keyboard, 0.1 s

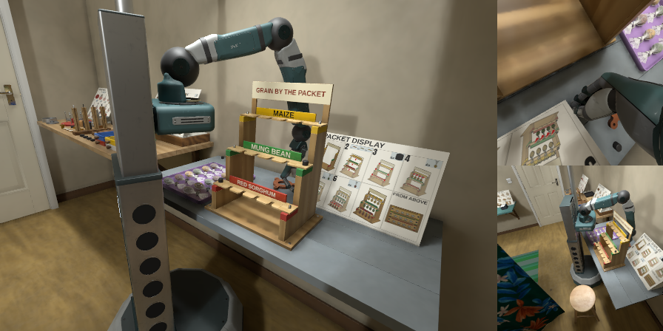R 220 413 906, 49 84 -24, -80 54 26, 0, tips 15 44 124, 24 52 125, 6 52 125. Base. Camera 446, 1 33 95, 100 -4 0

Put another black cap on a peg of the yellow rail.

> f2
